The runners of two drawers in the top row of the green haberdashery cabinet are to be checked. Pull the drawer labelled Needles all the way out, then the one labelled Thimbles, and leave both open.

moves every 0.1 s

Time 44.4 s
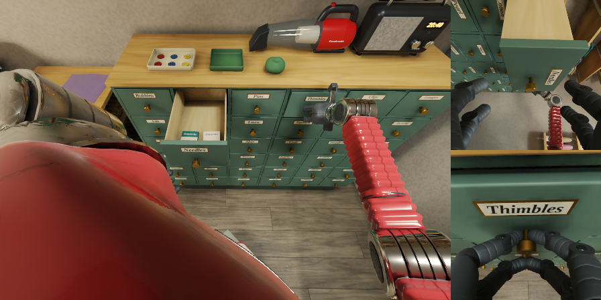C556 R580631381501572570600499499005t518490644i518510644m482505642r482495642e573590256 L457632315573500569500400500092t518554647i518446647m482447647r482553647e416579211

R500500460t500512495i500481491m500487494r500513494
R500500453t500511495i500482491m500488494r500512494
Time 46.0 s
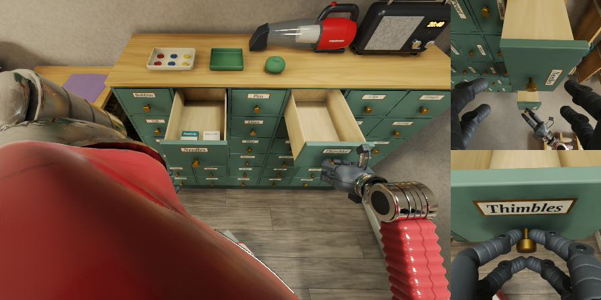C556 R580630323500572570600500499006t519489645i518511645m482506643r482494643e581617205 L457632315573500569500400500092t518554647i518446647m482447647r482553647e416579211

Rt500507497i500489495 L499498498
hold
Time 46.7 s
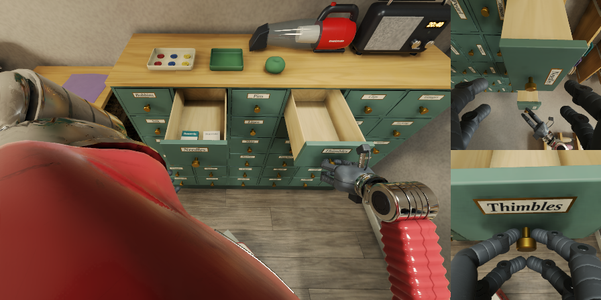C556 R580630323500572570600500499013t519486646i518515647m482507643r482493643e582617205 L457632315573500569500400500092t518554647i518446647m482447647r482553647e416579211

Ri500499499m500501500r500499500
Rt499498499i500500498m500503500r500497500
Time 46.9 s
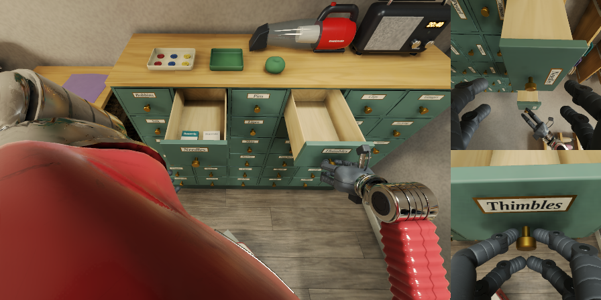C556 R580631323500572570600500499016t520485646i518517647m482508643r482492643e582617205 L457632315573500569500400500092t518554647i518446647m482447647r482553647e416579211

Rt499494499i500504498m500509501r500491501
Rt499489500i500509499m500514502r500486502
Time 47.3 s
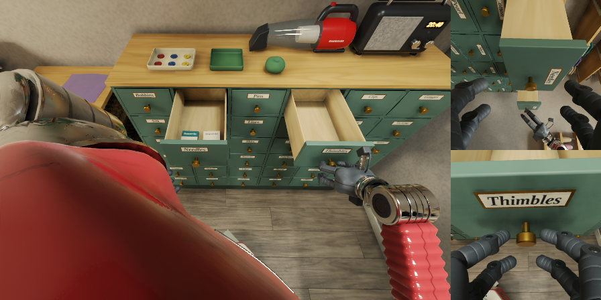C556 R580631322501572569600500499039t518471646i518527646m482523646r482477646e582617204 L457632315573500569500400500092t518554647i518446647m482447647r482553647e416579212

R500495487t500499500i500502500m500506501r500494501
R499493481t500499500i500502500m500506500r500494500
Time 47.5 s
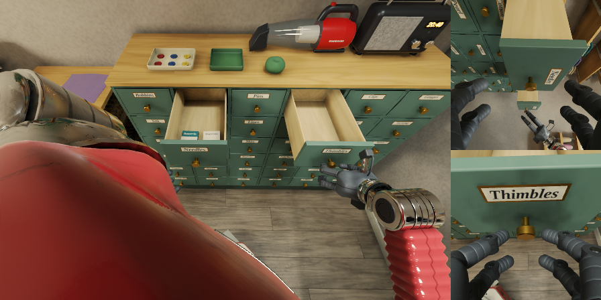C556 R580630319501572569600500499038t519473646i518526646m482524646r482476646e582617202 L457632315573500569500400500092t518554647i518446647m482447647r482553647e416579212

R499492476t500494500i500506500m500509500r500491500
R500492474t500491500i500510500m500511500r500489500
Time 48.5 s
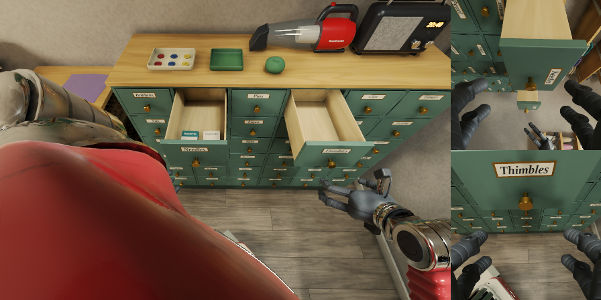C556 R580626305501572569600500499091t518446646i518554646m482553646r482447646e583617189 L457632315573500569500400500092t518554647i518446647m482447647r482553647e416579212

hold
hold
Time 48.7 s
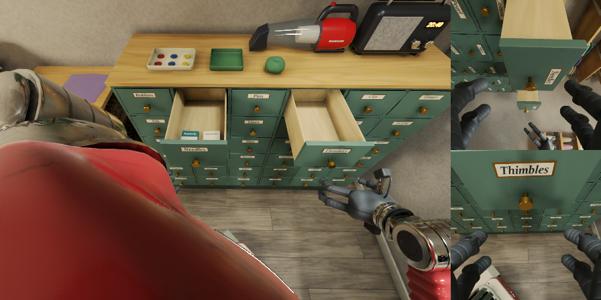C556 R580626305501572569600500499092t518446646i518554646m482554646r482446646e583617190 L457632315573500569500400500092t518554647i518446647m482447647r482553647e416579212

hold
hold
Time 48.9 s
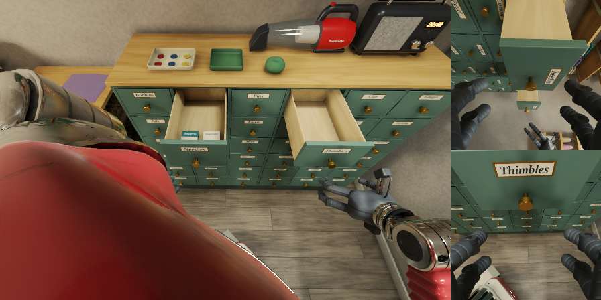C556 R580626305501572569600500499092t518446646i518554646m482554646r482446646e583617190 L457632315573500569500400500092t518554647i518446647m482447647r482553647e416579212

hold
hold
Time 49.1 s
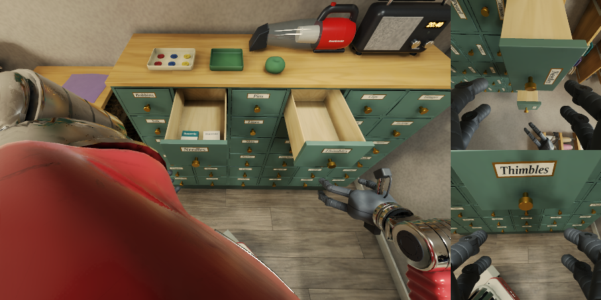C556 R580626305501572569600500499092t518446646i518554646m482554646r482446646e583617190 L457632315573500569500400500092t518554647i518446647m482447647r482553647e416579212

done
